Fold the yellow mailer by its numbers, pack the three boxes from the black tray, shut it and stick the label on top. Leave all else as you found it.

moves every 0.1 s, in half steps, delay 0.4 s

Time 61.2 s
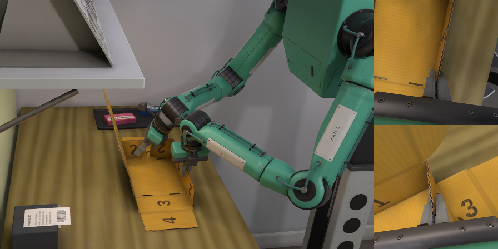C525 R477709626449585509508494600004e556660696 L517704590493595530596499527003e595666520

hold
hold
R504530494492496503500 L498508501500496500506
R509522501494498519500 L503504501500500500537
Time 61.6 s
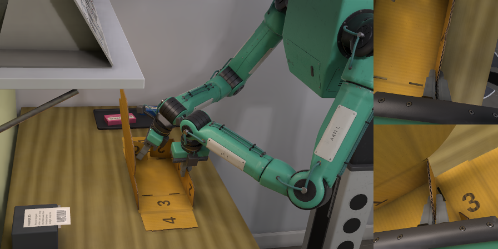C525 R478711625453588507509497600004e556660696 L517704590493595530596499527003e595666520

R510516503496498512500
hold
R506512500496500508506
L507498496499500503500
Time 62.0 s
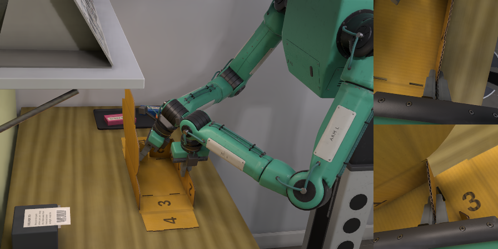C525 R478712625447585506509499600003e559661698 L517705590493595530596498527025e595666520

L510500469497510503500
L515500440497520503500
L515502427496530506500
L513506428492536507500e501474434
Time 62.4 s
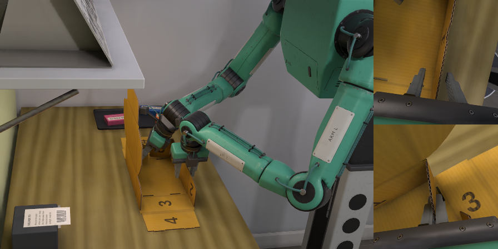C525 R478712625447585505508499600003e560661699 L517705590492595529596499527040e596666519

L508508436489542506500
L501506447487546506500
L485502469488548508500
L469500490486552509500
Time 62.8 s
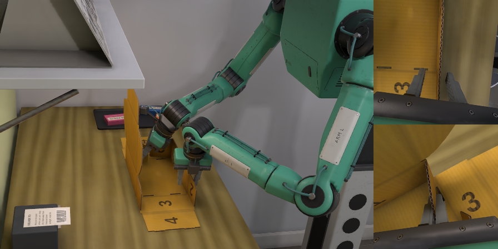C525 R478712625447585505508499600003e560661699 L520706575494596527600504506040e598663507

L462500507486552507500
L462498513486552507500
L466498518486552509500
L467498522488552508500
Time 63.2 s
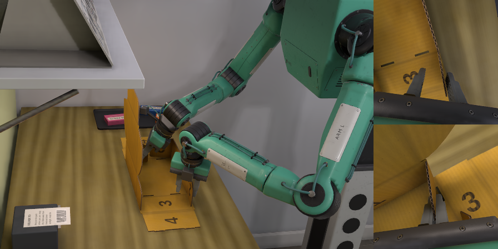C525 R478712625447585505508499600003e560661699 L517707568497598519595509469040e592657500

L472498529488552508500e443476519
L475498538486550509500
L483498544486550509500
L490500550488552508500
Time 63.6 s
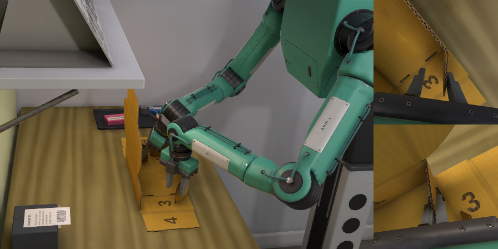C525 R478712625447585505508499600003e560661699 L509707571497600509574508433040e579652504

L499500558488546508500
L509500563489536506500
L525500567495524504500
L534498562499512503500
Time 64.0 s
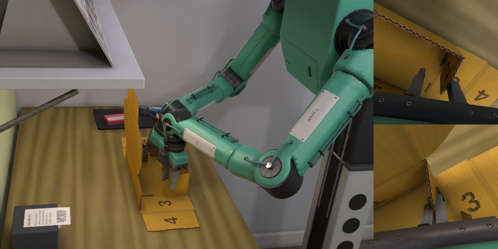C525 R478712625447585505508499600003e560661699 L504707580493600501542504409040e569649510

L526498540e494504521
hold
hold
hold
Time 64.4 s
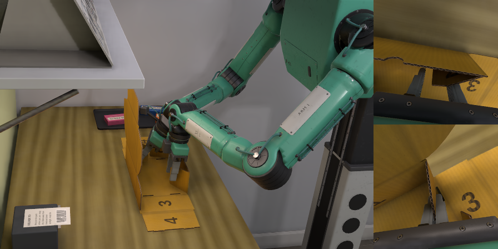C525 R478712625447585505508499600003e560661699 L508707594489599497523500403040e566649518

L466494474506498513500
L432490445514496523466
L430492427521494524500
L447496421526496525500
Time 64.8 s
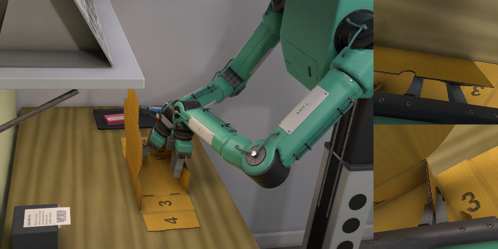C525 R478712625447585505508499600003e560661699 L510707596489599498523500403040e565649519

L475498415528498520500e555490409
L500500413532500512500
L506500413534500512500
L504502418532498514500
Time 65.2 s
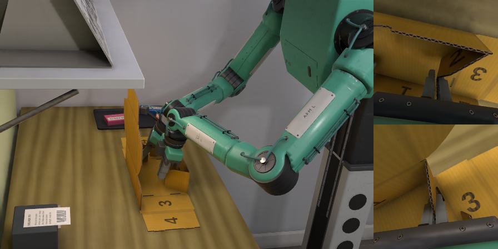C525 R478712625447585505508499600003e560661699 L495706582472595511525519405002e571648505

L496500421532494519500
L489500425530492519500
L480500431525492519500
L468500437521492518500e517482475
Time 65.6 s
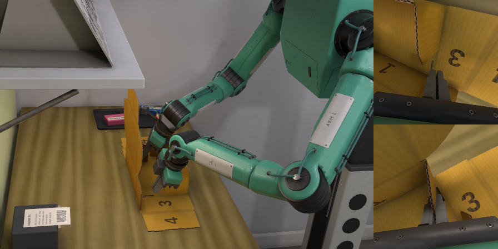C525 R478712625447585505508499600003e560661699 L495706563462586533522543413002e587645486

L441502451512496511500
L419504468
R507512502498504507500 L434502516
L470500555
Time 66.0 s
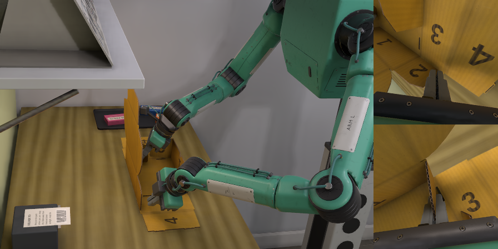C525 R478712625447585505508499600003e560661699 L491706547449572547519563425002e597642477

L521496562498498501500
L562494553
L576496548
L568498555
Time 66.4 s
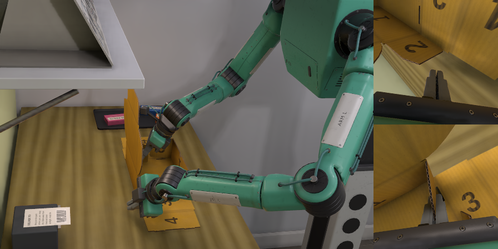C525 R478712625447585505508499600003e560661699 L477707548448570548519565426002e587642483

L547498570
L524498581
L500500585e479530550
L477500580
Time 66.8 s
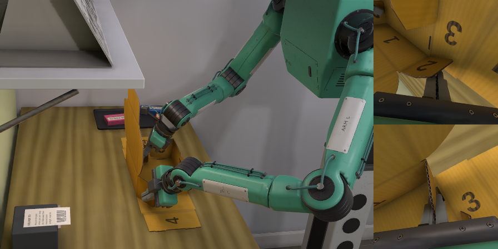C525 R479712625447585505508499600003e560661699 L491707560447571547519564426002e596647484

L450498564
L438498547
R503512503 L458496525
L486498507
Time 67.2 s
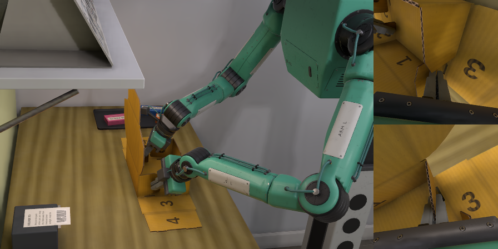C525 R479712625447585505508499600003e560661699 L491707577447571547519564426002e593654494

hold
hold
L520470485
L540444469
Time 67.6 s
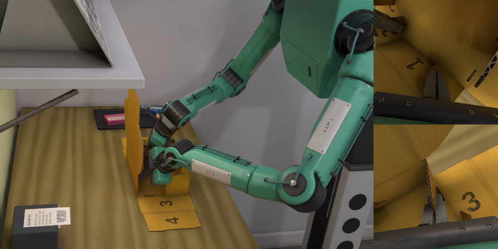C525 R479712625447585505509499600003e560661699 L483707583447571547519564426002e585654502

L546444448496504493500
L537456436491510486500e500452432
L531460430488512483500e492444433
L533466429487510481500e496448440
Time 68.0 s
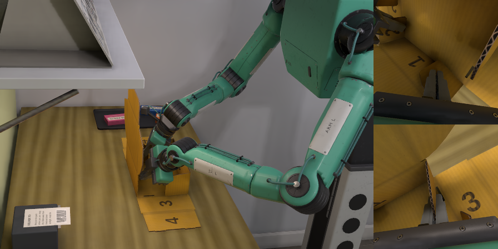C525 R479712625447585505509499600003e560661699 L487701580447571547519564426002e589653496

L539478423491506486500e518456441
L543492415494504494500e541462441
L544500413e551464445
L544500413496500499500
